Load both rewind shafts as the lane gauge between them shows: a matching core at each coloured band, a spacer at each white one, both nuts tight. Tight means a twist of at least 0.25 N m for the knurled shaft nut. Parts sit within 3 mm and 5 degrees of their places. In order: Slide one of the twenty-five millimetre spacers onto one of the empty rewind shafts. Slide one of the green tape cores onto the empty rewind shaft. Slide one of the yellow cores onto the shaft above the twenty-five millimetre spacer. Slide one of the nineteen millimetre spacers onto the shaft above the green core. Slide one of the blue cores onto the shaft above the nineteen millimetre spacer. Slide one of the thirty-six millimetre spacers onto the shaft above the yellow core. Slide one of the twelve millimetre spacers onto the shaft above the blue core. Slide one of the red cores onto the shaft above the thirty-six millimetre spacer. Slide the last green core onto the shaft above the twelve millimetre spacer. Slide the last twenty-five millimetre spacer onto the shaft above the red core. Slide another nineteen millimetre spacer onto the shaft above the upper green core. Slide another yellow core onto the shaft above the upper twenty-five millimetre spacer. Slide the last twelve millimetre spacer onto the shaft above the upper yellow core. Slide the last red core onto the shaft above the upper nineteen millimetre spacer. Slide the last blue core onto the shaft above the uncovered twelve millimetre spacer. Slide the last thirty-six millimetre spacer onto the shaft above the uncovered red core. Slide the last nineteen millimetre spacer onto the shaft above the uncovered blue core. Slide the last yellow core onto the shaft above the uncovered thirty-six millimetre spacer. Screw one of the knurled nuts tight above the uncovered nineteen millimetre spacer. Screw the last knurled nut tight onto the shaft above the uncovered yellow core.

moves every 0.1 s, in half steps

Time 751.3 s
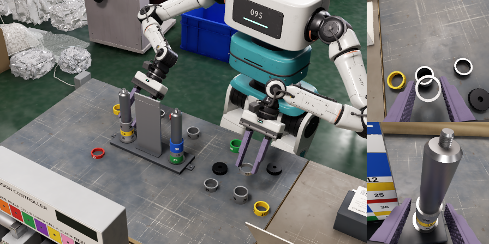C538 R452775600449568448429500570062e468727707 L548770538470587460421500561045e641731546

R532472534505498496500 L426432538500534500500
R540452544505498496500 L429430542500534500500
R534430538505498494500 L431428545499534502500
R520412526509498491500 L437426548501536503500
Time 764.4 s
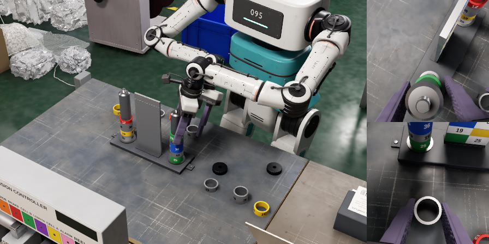C538 R508791606471587459418500557046e475739687 L495768572474597497491500600062e581710546

R464430495500500500495 L502500501
R452420493 L513500500501498503500
R443418493 L528500499501496507500
R441416492500498500504 L549506492498492512500
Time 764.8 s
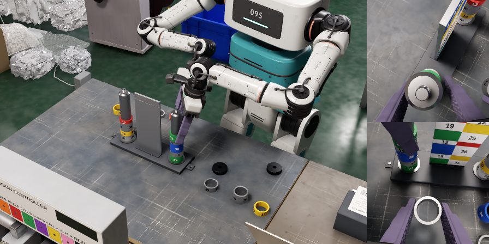C538 R498774605471587459418500557046e468730687 L498768572472596497489500599062e585711544

R443416493500496500500 L566514482498490517500
R445414494500494500500 L563522465498486521500
R449414494500492500500 L552528448496482525500
R449414494499492502500 L538534441493482526500
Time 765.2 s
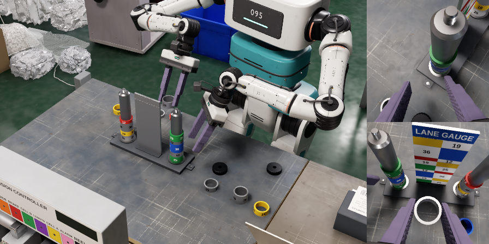C538 R487757604473587458416500554046e462717691 L510771566459591492480500598062e607717537

R446414495499494502500 L529536441493482526500
R440418494 L527540440492480528500
R432426492500504500500 L530544439491480527500
R419444487500510500500 L529544441491484522500
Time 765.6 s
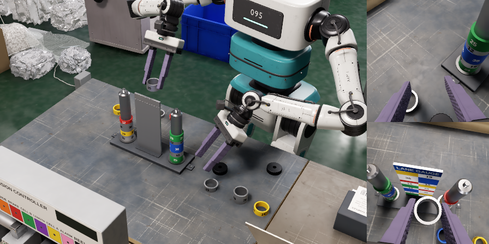C538 R473737602474587457414500552046e459707693 L518781551442578478464500593062e627722539

R410466482500510500500 L525542443493486519500
R413490482499508502500 L519532456494490512500
R424508485 L511518474496496507500
R446518490499502502500 L506508488498498504500
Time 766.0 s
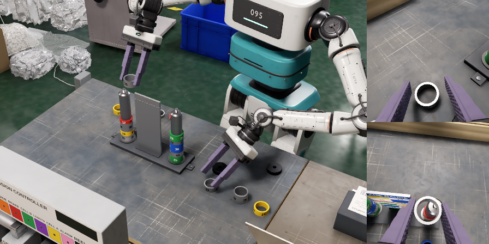C538 R456733599472587459417501556046e458705694 L522788542436571470458500591062e636725541

R470518493
R488510498
hold
hold
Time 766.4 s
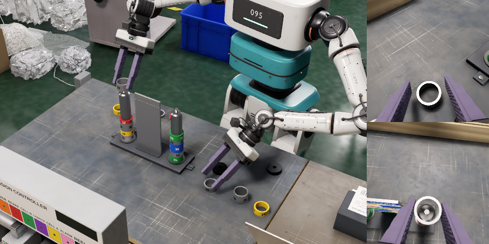C538 R450736598472586458418500557046e458706695 L522788541436570470457500590062e636725542

hold
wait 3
R503498499
hold
hold
